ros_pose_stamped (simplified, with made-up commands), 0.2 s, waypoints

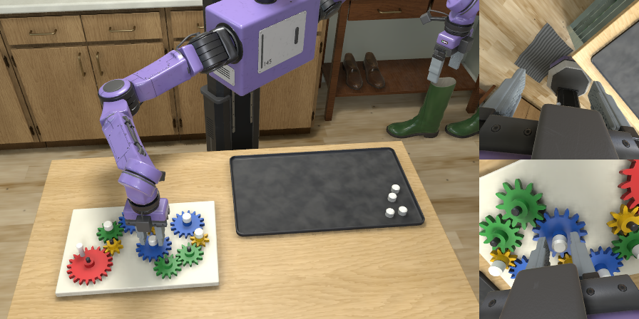R 370 -665 932, 0 0 -100, -70 -71 0, 33. L 556 211 1125, 0 0 -100, 0 -100 0, 94. Base. Camera 1094 -1007 1912, -55 48 -68, 66 75 -1
right_pose: {position: {x: 0.3696, y: -0.6653, z: 0.9317}, orientation: {x: -0.925, y: 0.379, z: -0.002, w: 0.001}}
right_gripper: {position: 0.0327}
left_pose: {position: {x: 0.5562, y: 0.2107, z: 1.1251}, orientation: {x: -1.000, y: 0.000, z: 0.000, w: 0.000}}
left_gripper: {position: 0.0940}
base: {forward: 0.0000, left: 0.0000, turn_left: 0.000}

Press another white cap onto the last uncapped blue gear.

right_pose: {position: {x: 0.3690, y: -0.6647, z: 0.9335}, orientation: {x: -0.925, y: 0.379, z: 0.000, w: -0.003}}
left_pose: {position: {x: 0.5561, y: 0.2111, z: 1.1247}, orientation: {x: -1.000, y: 0.000, z: 0.000, w: 0.000}}
